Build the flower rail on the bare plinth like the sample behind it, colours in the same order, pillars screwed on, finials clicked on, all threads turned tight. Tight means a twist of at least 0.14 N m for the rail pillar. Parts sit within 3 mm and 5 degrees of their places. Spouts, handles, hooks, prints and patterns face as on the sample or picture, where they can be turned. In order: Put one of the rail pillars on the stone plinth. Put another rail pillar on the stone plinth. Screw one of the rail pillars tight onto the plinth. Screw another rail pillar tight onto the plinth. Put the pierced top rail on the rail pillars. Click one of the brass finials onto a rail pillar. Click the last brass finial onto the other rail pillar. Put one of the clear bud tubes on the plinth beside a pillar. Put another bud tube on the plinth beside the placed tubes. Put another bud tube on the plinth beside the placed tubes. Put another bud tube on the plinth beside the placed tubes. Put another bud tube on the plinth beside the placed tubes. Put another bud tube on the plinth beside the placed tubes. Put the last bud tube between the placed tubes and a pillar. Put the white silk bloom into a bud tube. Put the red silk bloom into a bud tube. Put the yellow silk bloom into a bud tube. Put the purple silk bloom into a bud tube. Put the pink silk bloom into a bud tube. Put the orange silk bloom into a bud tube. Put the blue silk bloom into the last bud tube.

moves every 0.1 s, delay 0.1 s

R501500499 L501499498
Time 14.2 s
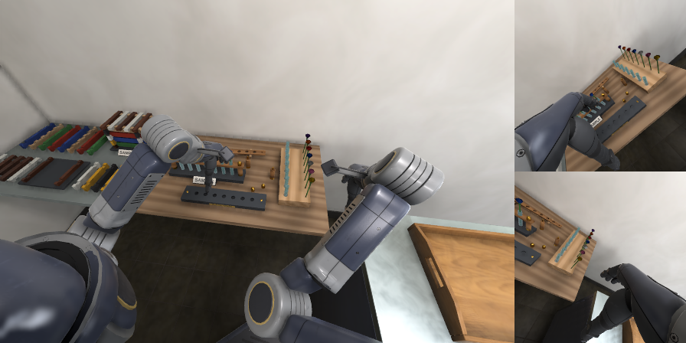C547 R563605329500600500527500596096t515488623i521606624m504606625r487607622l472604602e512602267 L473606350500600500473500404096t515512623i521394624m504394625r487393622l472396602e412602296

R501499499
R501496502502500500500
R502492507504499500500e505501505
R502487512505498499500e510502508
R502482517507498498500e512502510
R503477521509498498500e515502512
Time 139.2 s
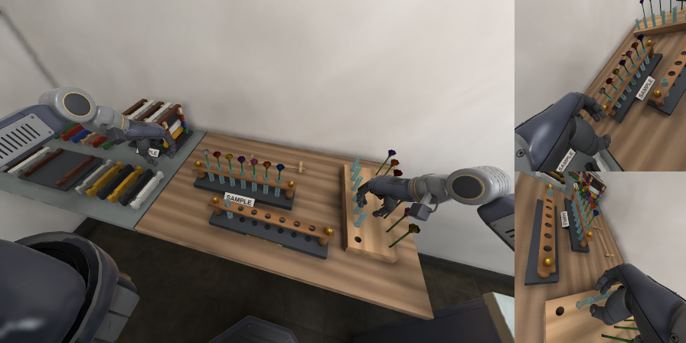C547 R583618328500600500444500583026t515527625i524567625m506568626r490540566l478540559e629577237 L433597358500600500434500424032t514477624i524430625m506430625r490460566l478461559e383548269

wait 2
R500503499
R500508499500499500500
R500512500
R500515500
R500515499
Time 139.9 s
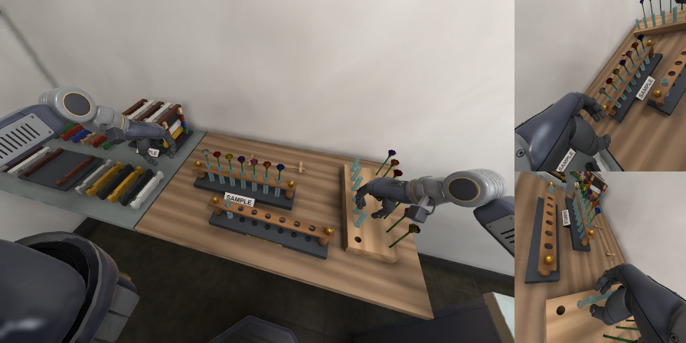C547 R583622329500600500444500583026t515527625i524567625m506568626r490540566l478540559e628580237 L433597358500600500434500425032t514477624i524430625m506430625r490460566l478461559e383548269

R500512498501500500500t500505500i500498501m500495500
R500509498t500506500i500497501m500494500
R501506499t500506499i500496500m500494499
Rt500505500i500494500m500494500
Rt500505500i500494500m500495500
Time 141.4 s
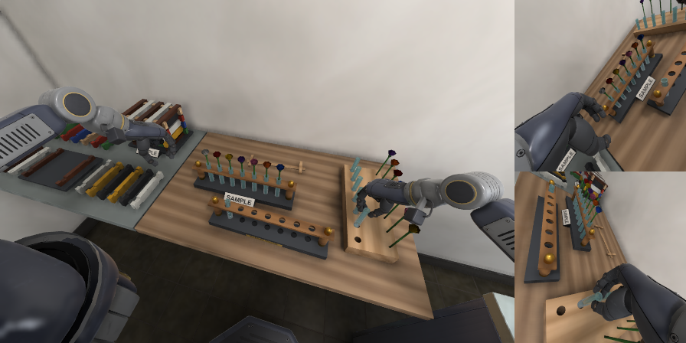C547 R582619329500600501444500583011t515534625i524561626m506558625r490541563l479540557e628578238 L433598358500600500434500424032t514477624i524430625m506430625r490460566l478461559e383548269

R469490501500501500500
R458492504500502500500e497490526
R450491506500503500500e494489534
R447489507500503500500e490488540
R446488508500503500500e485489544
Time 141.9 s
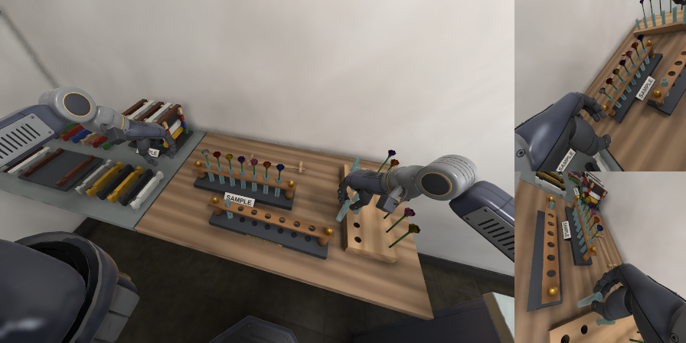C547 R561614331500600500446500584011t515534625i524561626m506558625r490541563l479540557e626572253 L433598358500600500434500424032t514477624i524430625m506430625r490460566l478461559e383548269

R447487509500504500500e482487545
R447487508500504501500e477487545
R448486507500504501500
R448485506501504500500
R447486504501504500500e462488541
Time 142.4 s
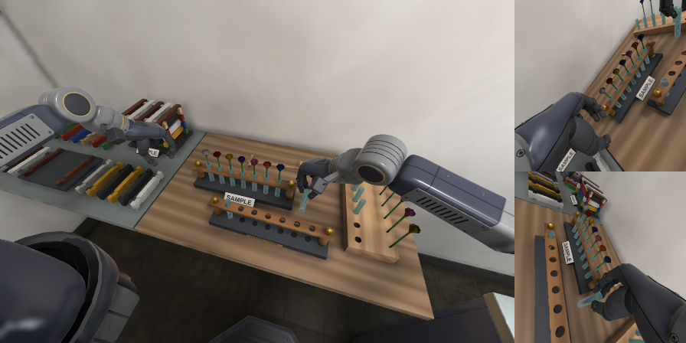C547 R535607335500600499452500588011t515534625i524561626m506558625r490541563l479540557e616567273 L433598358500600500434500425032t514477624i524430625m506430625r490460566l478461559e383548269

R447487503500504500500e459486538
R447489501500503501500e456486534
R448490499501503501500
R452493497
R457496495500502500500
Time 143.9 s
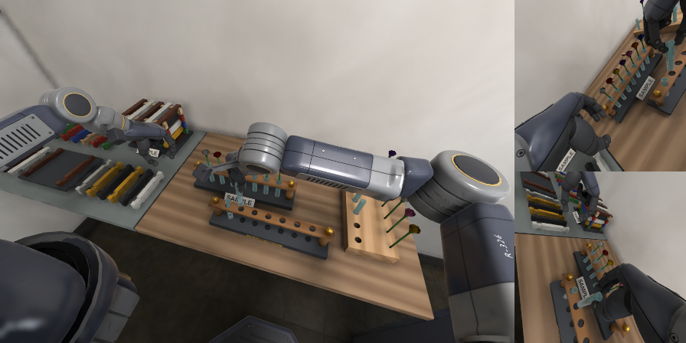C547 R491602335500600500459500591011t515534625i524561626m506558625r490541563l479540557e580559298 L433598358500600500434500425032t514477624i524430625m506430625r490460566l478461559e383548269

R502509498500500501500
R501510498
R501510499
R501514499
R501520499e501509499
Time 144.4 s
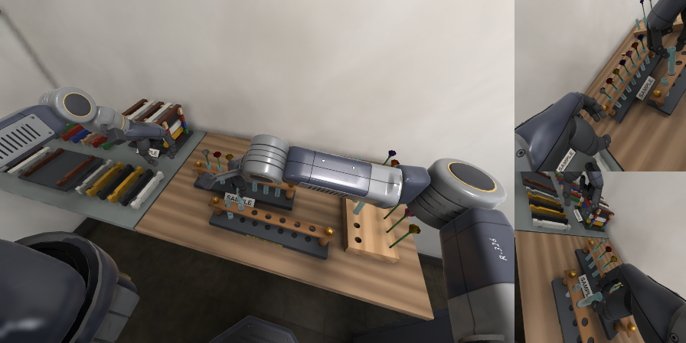C547 R491608335499600499459500591011t515534625i524561626m506558625r490541563l479540557e581564298 L433598358500600500434500425032t514477624i524430625m506430625r490460566l478461559e383548269

R501527499e499511499
R501530499e500515498
R501526498e499514498
R500520498t499504499r500500499l500500499
R500514499
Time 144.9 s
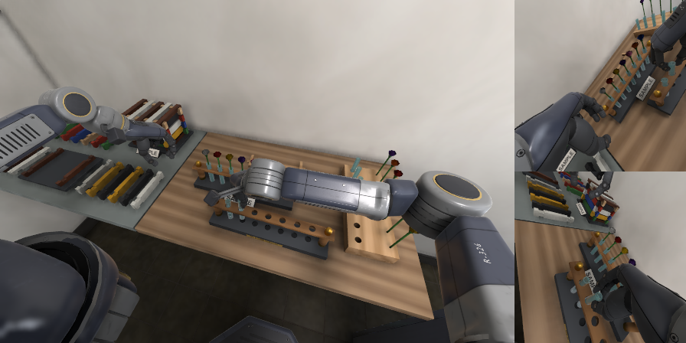C547 R491622335499600499459500591011t515534625i524561626m506558625r490541563l479540557e581570297 L433598358500600500434500424032t514477624i524430625m506430625r490460566l478461559e383548269

R501508499
R501505499
R501503499
hold
hold
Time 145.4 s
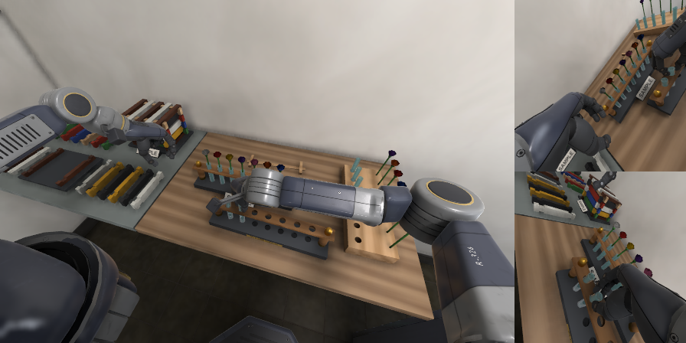C547 R491626335498600499459500591011t514534625i524560626m506559625r490541562l479540556e581572296 L433598358500600500434500425032t514477624i524430625m506430625r490460566l478461559e383548269

hold
R501501499t501502500i500499500m500499500
Rt500499500i500500501m500499500
Rt500499500i500502500m500502500
R500497499t500497500i500503500m500503500
R500489499t500496500i500504499m500505500
R502481499t500492500i500507500m500508500r500500501l500500501
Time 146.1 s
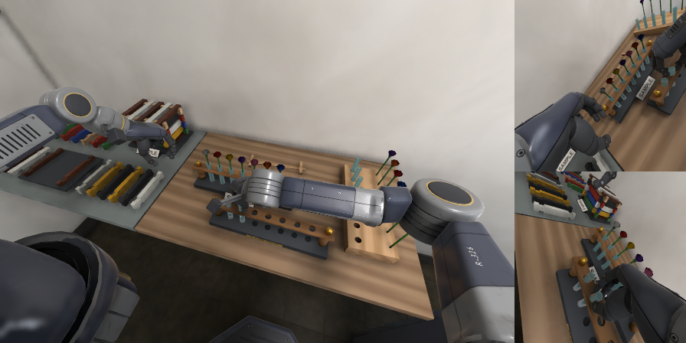C547 R491626335499600499459500591014t514532625i524562626m506560625r490541562l479540556e581572296 L433598358500600500434500424032t514477624i524430625m506430625r490460566l478461559e383548269

R509481500m500507500r500500502l500500502e509489499
R518485501500499500500t501499500i500501500m500502500e516490496
R531490503500498500500t501500499i500499499m500501500r500500502l500500502e527493490
R541494503500497500500
R548496503500495500500r500500502
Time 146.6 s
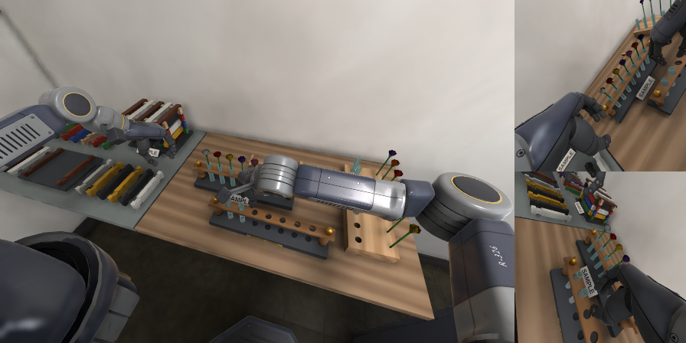C547 R501618337499600500458500591026t515527624i524567625m506567625r491541565l479540559e593567292 L433598358500600500434500425032t514477624i524430625m506430625r490460566l478461559e383548269

R551499503500494500500
R553500502500494500500e539499470
R553501501500494500500l500499500e536498468
R553501501500494499500e532500467
R552501501500493499500e528502467
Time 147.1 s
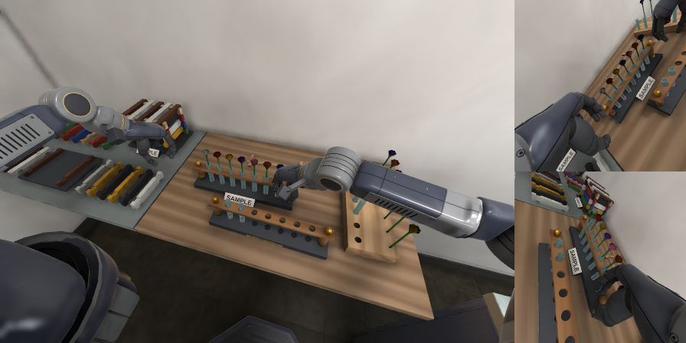C547 R529618338499600500448500585027t515526624i524567625m506568625r491541566l478539559e614568275 L433598358500600500434500424032t514477624i524430625m506430625r490460566l478461559e383548269

R552501501500493500500e524503467
R553501501500493500500
R553501500500493499500
R553500500500493499500
R553499500500494500500e510506476
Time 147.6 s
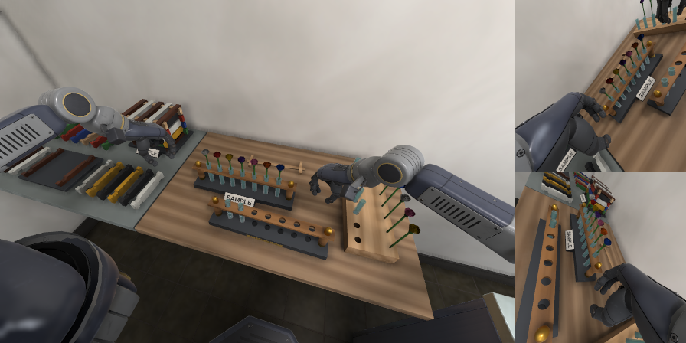C547 R557618339500600500438500578027t515526624i524567625m506568625r491541566l478539559e624571258 L433598358500600500434500424032t514477624i524430625m506430625r490460566l478461559e383548269

R551499501500495500500e508503480
R547499501500495499500e505503486
R540498500500496499500e503503490
R530500500e501503494
R520502500500499500500e500502498
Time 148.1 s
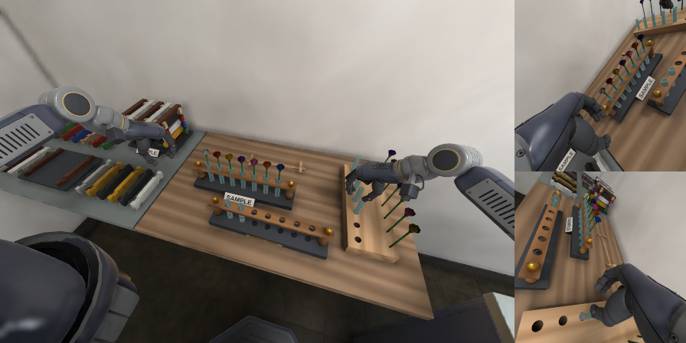C547 R582618340500600500431500573027t515526624i524567625m506568625r491541566l478539559e626573250 L433597358500600500434500424032t514477624i524430625m506430625r490460566l478461559e382548269

R510501500
R504500499
hold
hold
hold
R499503500
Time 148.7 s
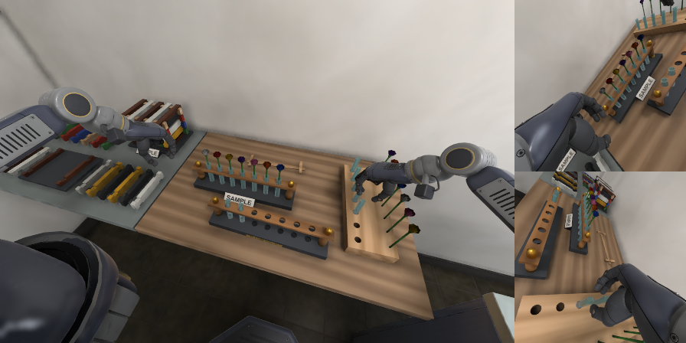C547 R586619340500600500431500572027t515526624i524567625m506568625r491541566l478539559e627573249 L433598358500600500434500425032t514477624i524430625m506430625r490460566l478461559e383548269

R499508500501499499500
R500512500
R501515499
R500515499
R500513499t500503500i500497500m500496500
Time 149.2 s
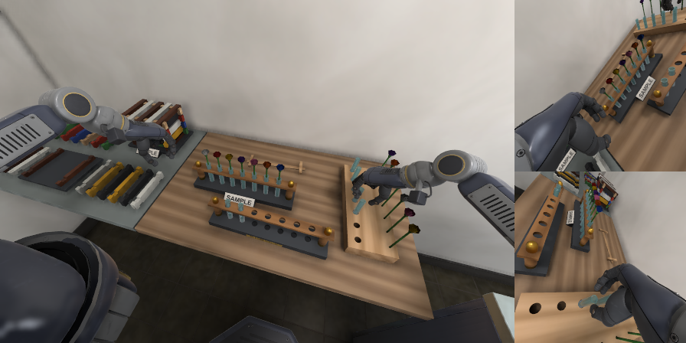C547 R586625341500600500430500572027t515526624i524567625m506568625r491541566l478539559e626577249 L433598358500600500434500425032t514477624i524430625m506430625r490460566l478461559e383548269

R500509499t500504500i500496500m500495500
R500506499i500496500m500495500
Rt500503500i500496500m500495499
Rt500503500i500496500m500495499
Rt500503500i500496500m500495500
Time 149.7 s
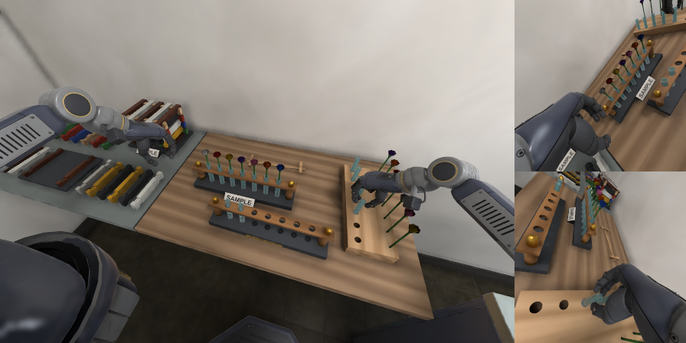C547 R586628341500600500430500572016t515530624i524562625m506561625r491541566l478539559e625579249 L433598358500600500434500425032t514477624i524430625m506430625r490460566l478461559e383548269

Rt500503500i500496500m500496500
Rt500501500i500495500m500496500
Ri499500500m501500500
R501498499t500503499i499500499m500500499r500500498l501501499
R501490499l501501498e502492502
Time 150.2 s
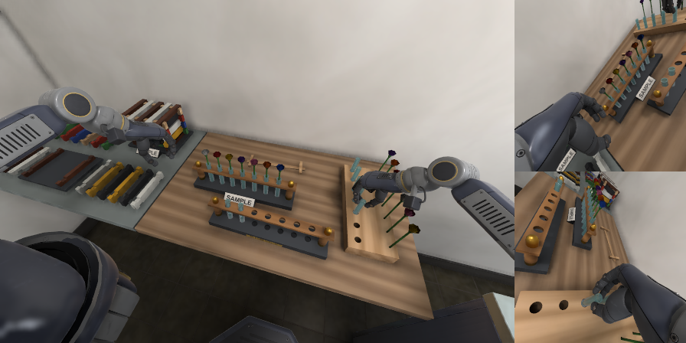C547 R586628341500600500430500572012t515531624i523559625m507557625r491541566l479539559e625579249 L433598358500600500434500424032t514477624i524430625m506430625r490460566l478461559e383548269

R500480499r499500497
R498476499m500499500
R495477498
R485482497500501500500
R474488496500502500500e500490506
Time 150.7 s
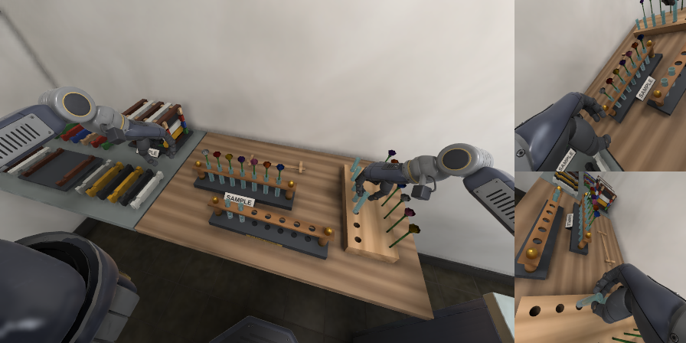C547 R583617340501600500431500572011t515532624i523560625m506558625r490540563l479540557e626573250 L433598358500600500434500424032t514477624i524430625m506430625r490460566l478461559e382548269

R462490496500503500500e499488510
R455490496500505500500e497489514
R450488497500506500500e494488520
R450488497500506501500e492485523
R450488497500507501500e488483528
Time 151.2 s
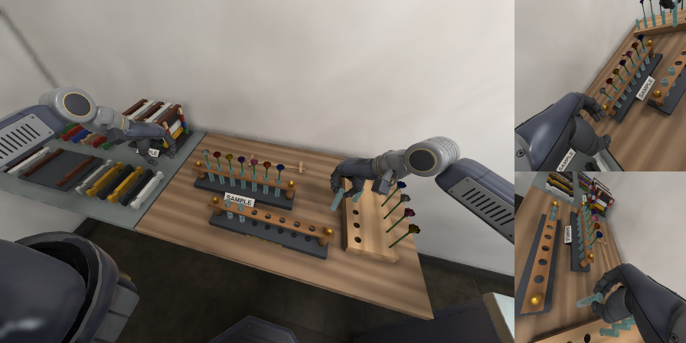C547 R561612339501600500436500577011t515532624i523560625m506558625r490540563l479540557e625568256 L433598358500600500434500424032t514477624i524430625m506430625r490460566l478461559e383548269

R450487497500508500500e485482531
R450486496500508500500e482483532
R450487496500508501500e477484533
R450487495501508501500
R450488494500507501500
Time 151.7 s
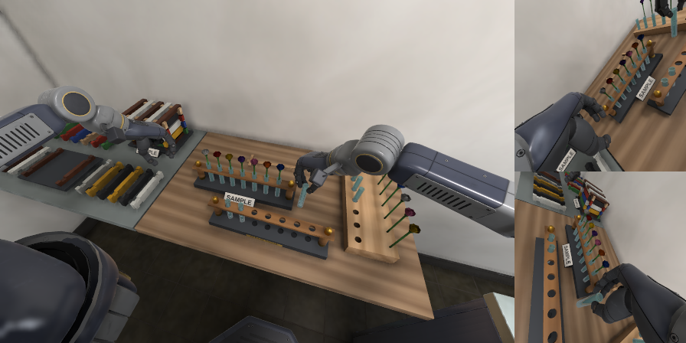C547 R534606338500600500448500585011t515532624i523560625m506558625r490540563l479540557e617558272 L433598358500600500434500424032t514477624i524430625m506430625r490460566l478461559e383548269

R450489493500507501500
R451491492500506500500e463488531
R456493491500505500500e464488526
R462496491500504500500e467493521
R472499492e476497514
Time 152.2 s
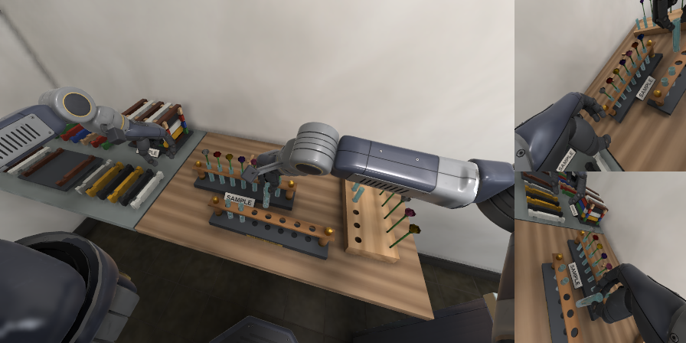C547 R508601334500600500458500591011t515532624i523560625m506558625r490540563l479540557e598552289 L433598358500600500434500424032t514477624i524430625m506430625r490460566l478461559e383548269

R481501494501501501500
R491500497
hold
hold
hold
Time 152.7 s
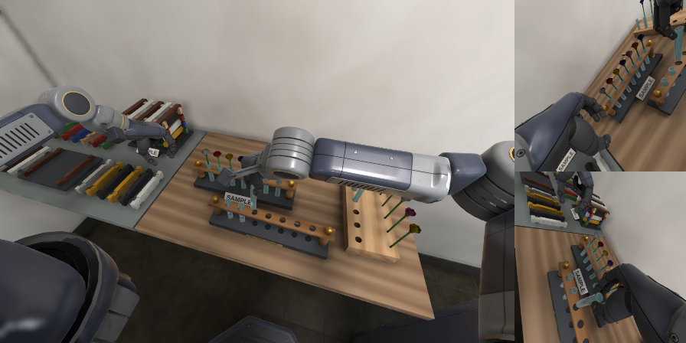C547 R501601332500600500459500591011t515532624i523560625m506558625r490540563l479540557e590551294 L433597358500600500434500425032t514477624i524430625m506430625r490460566l478461559e383548269

hold
R501503498500500499500
R502507497500500498500
R502509497501500498500
R501509498
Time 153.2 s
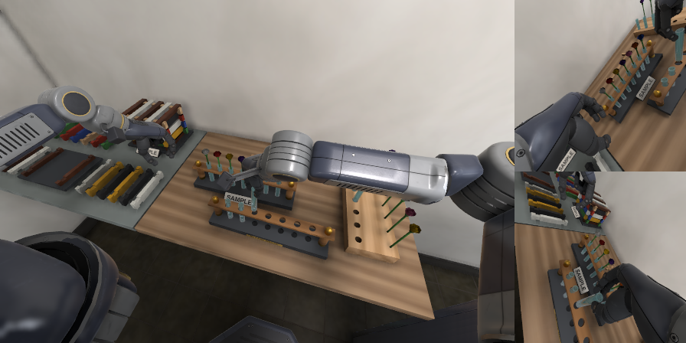C547 R501603332502600501459500591011t515532624i523560625m506558625r490540563l479540557e590551294 L433597358500600500434500424032t514477624i524430625m506430625r490460566l478461559e383548269

R501509498
R501510499
R501515499e498506501
R500520499e499507501
R500526498
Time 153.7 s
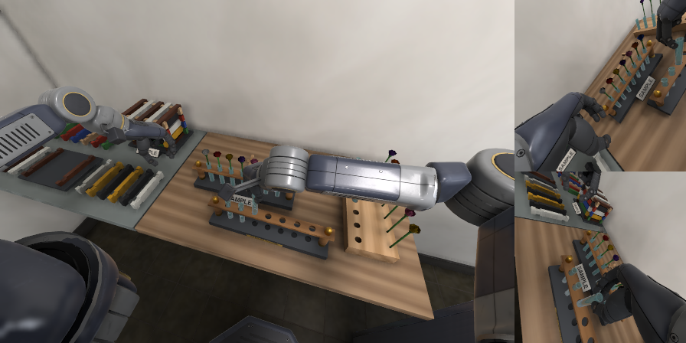C547 R501610332502600501459500591011t515532624i523560625m506558625r490540563l479540557e590555294 L433598358500600500434500424032t514477624i524430625m506430625r490460566l478461559e383548269

R500530498
R501527499
R501520499
R501513499
R501509499e496502501
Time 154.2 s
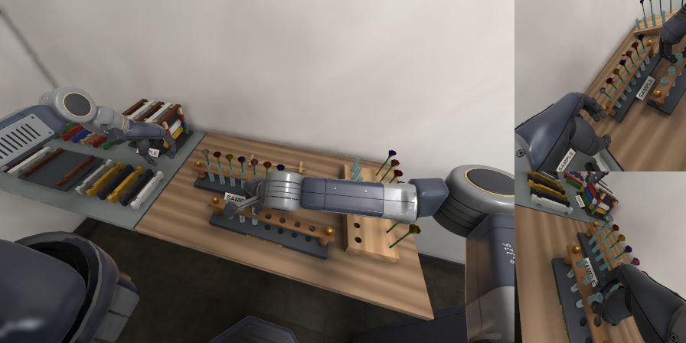C547 R501625332502600501459500591011t515532624i523560625m506558625r490540563l479540557e589563294 L433598358500600500434500425032t514477624i524430625m506430625r490460566l478461559e383548269

R500505498
R501502499
R501501499
R501500499
hold
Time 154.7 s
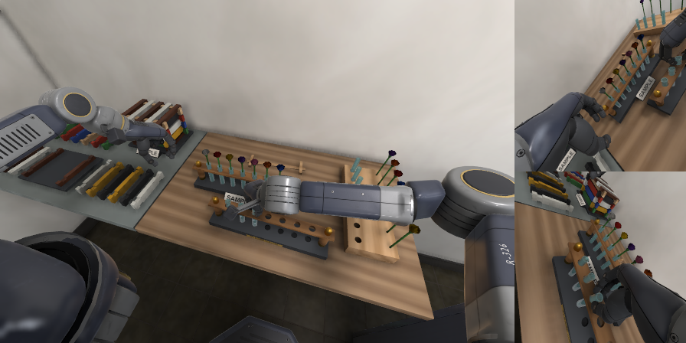C547 R501626332502600501459500591011t515532624i523559625m506558625r490540563l479540557e589563294 L433598358500600500434500425032t514477624i524430625m506430625r490460566l478461559e383548269

hold
R501501499500500499500t499501500i500499500
Rt500501500i500499500m500499500
R501500499t500498500i500502500m500502500
R501497499t500497500i500503500m500504500
R501489499t500496500i500505500m500505500
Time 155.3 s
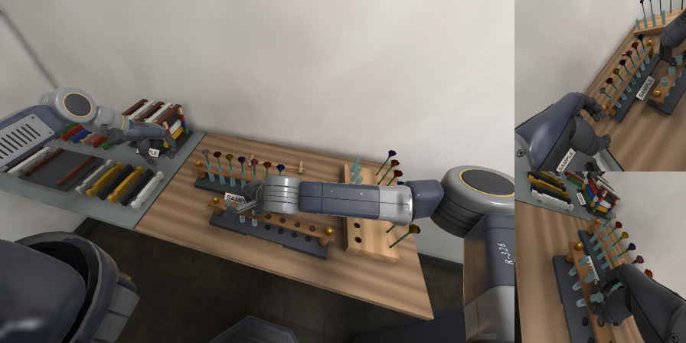C547 R501626332503600501459500591015t515531624i523561625m506559625r490540563l479540557e589563295 L433598358500600500434500424032t514477624i524430625m506430625r490460566l478461559e383548269

R502481499t500495500i500506500m500509500r500500501l500500501
R510480501i500505500r500500502
R520484504500499501500t500499500m500504500l500500502
R534490509500497501500e529492484
R545494512500496500500r500500501e537492477
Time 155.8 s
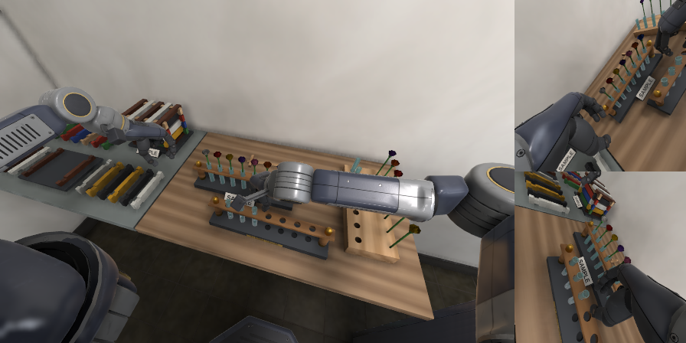C547 R510618334502600501457500590026t515526624i524567625m506568625r490540565l478540559e597558290 L433597358500600500434500425032t514477624i524430625m506430625r490460566l478461559e383548269

R551497514500495500500l500499501e537497473
R552498515500494501500e536500470
R554500514499493501500e532501470
R554500514500492500500e528502470
R554500514500492500500
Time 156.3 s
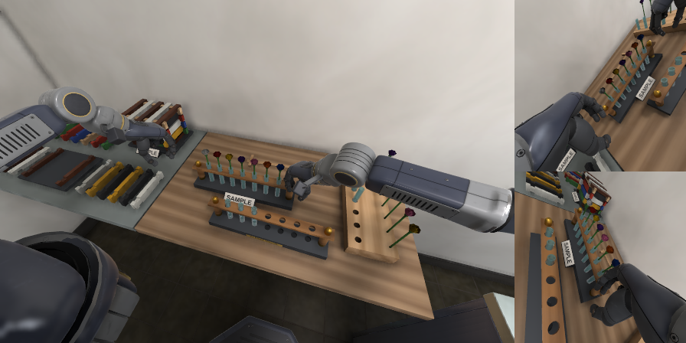C547 R538617343501600501447500585026t515527624i524567625m506568625r490540566l478539560e615557274 L433597358500600500434500425032t514477624i524430625m506430625r490460566l478461559e383548269

R554501513500492500500
R555501512500492501500
R555501511500493500500e510514482
R554501510500493500500e507511486
R553500509500493500500e504512490
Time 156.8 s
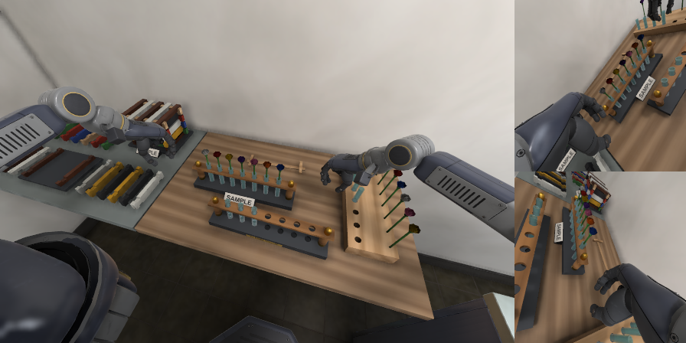C547 R564618349500600501437500578026t515527624i523567625m506568625r490540566l478539560e622564264 L433598358500600500434500424032t514477624i524430625m506430625r490460566l478461559e382548269

R550500507500494500500e502510494
R544499504500496500500
R534501501500497500500
R523502500
R511501500500499499500
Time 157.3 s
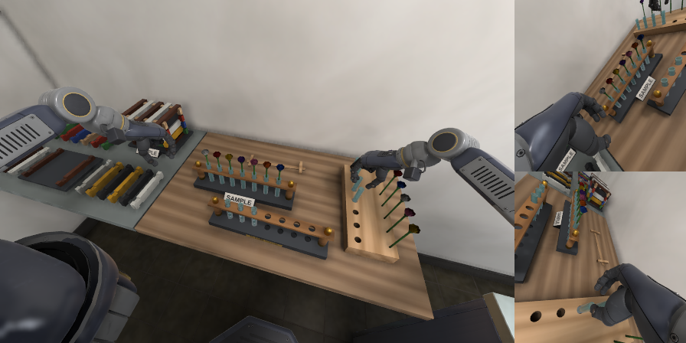C547 R588618353499600500431499572026t515527624i523567625m506568625r490540566l478539560e623569260 L433598358500600500434500425032t514477624i524430625m506430625r490460566l478461559e382548269

R503500499
hold
hold
hold
R500503499
R500507499
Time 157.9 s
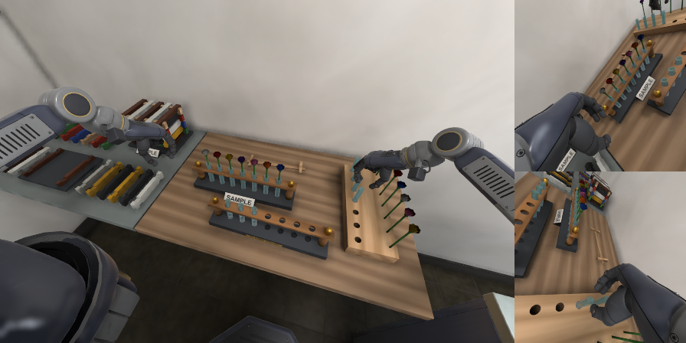C547 R589619353500600500430500572026t515527624i523567625m506568625r490540566l478539560e623569260 L433598358500600500434500425032t514477624i524430625m506430625r490460566l478461559e383548269

R500512499
R500514499
R500514499e498505502
R500513499t500504500i500497500m500496500e498504503
R500509499i500496500
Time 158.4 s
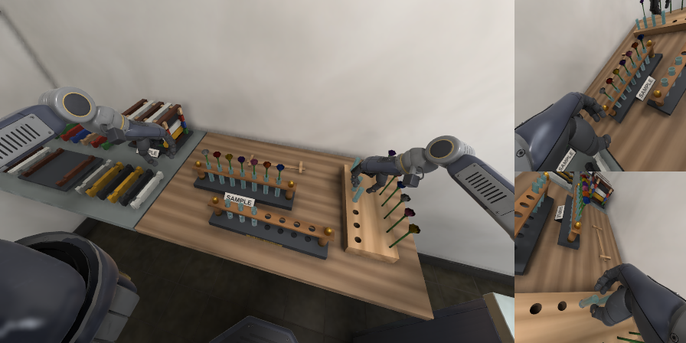C547 R589626353500600500430500572026t515527624i523567625m506567625r490540566l478539560e622573260 L433598358500600500434500424032t514477624i524430625m506430625r490460566l478461559e382548269

R500506499t500504500i500496500m500495500
Rt500504500i500496500m500495500
Ri500496500m500495500
Rt500504500i500496500m500495500
Rt500504500i500496500m500495500
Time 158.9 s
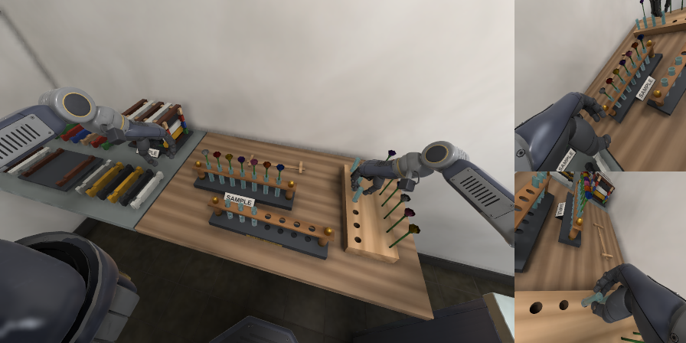C547 R589628353500600500430500572013t515532624i524561625m506560625r490540566l478539560e622574260 L433598358500600500434500425032t514477624i524430625m506430625r490460566l478461559e382548269

Rt500499500i500499500m500498500
Rt500503499r500500499l501501499
R501498499m500500499r500500498l501501498
R501489499t500505499i500498500m500499499r500500497l501500498
R500479499m500498499l500500498
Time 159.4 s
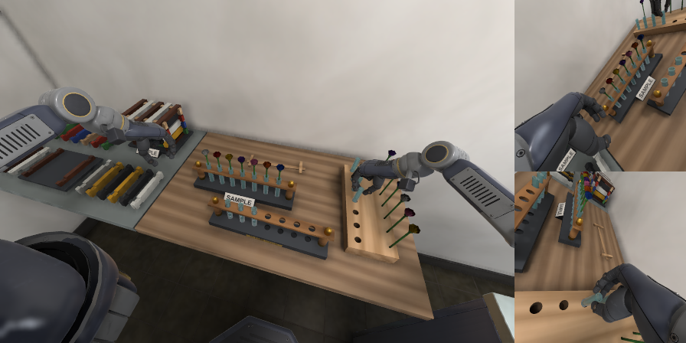C547 R589627353500600500430500572011t515533624i524560626m506558625r490540565l479540559e622573260 L433598358500600500434500425032t514477624i524430625m506430625r490460566l478461559e382548269

R497475498
R494476496e503485500
R483481493500502500500
R471486490499503500500
R459488487500504500500
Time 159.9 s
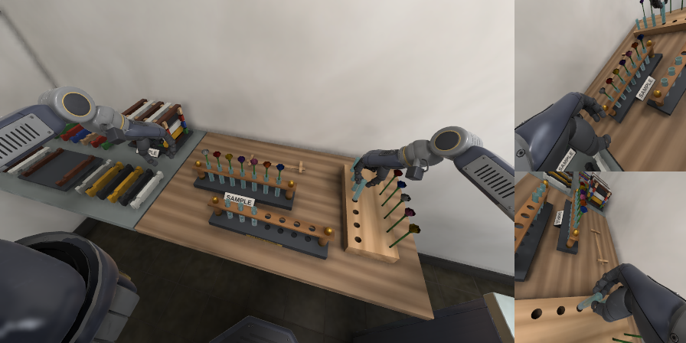C547 R584616351500600500432500573011t515533624i524560626m506558625r490540563l478539557e624566259 L433597358500600500434500425032t514477624i524430625m506430625r490460566l478461559e382548269

R452488486500506500500e500484503
R449487485500507500500e498480507
R448486486500507501500e495478512
R448487486500508501500
R448487486500509500500
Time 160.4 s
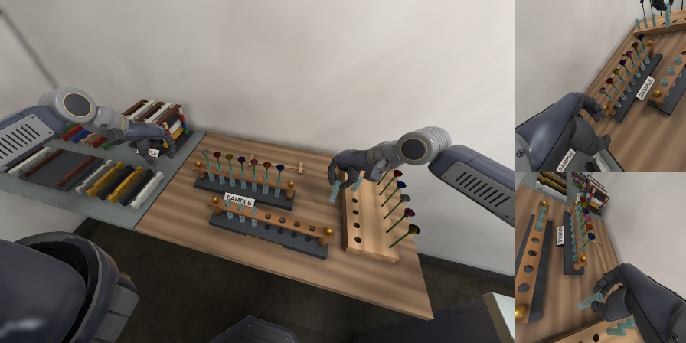C547 R557609344500600500441500580011t515533624i524560626m507558625r490540563l478539557e622555264 L433598358500600500434500424032t514477624i524430625m506430625r490460566l478461559e383548269

R448487485500509501500e482475524
R448487484500508501500e480477525
R448488483500508501500
R449489483500507500500
R454492483500506500500
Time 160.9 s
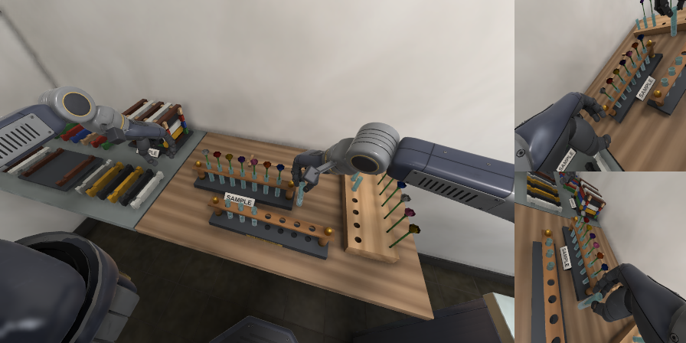C547 R529603336500600500453500588011t515533624i524560626m507558625r490540563l478539557e610544279 L433598358500600500434500424032t514477624i524430625m506430625r490460566l478461559e383548269

R460494484500505501500e471489523
R470497486500503501500
R480500489500502500500
R491500493
hold
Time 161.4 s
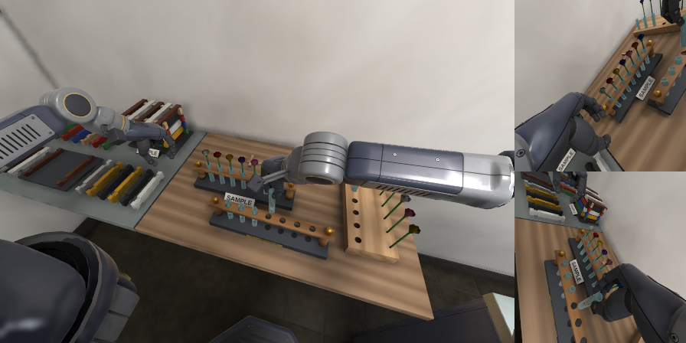C547 R511602329500600500459500591011t515533624i524560626m507558625r490540563l478539557e599541287 L433598358500600500434500425032t514477624i524430625m506430625r490460566l478461559e383548269

R501499499
hold
hold
hold
R501503498500500502500
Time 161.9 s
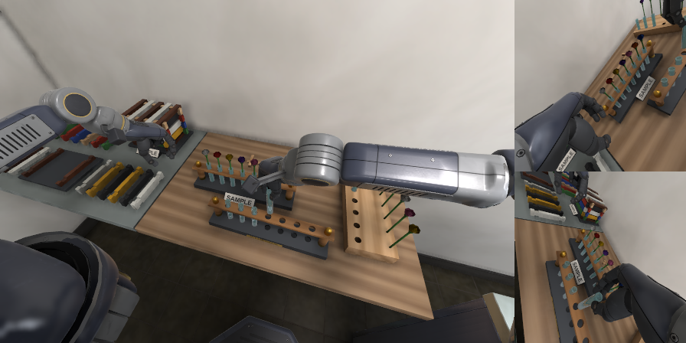C547 R511601329500600500459500591011t515533624i524560626m507558625r490540563l478539557e599541287 L433598358500600500434500425032t514477624i524430625m506430625r490460566l478461559e383548269

R502507498500500504500
R503509498500500504500
R502509498500500503500
R501509499
R501510499
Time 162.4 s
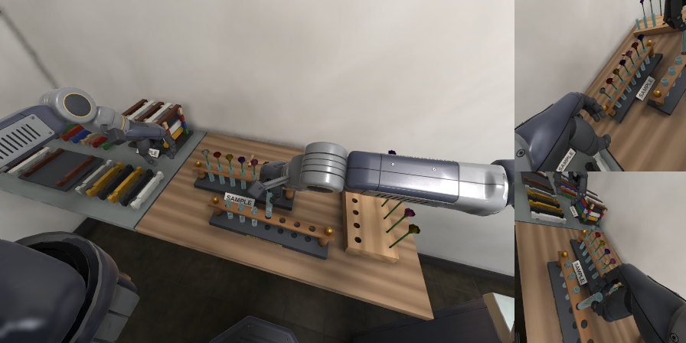C547 R511606329495600500459498591011t515533624i524560626m507558625r490540563l478539557e602546286 L433598358500600500434500425032t514477624i524430625m506430625r490460566l478461559e383548269

R501514499e500505501
R501520498t501504499i499497499
R501527498
R500531499
R500527499e498517503
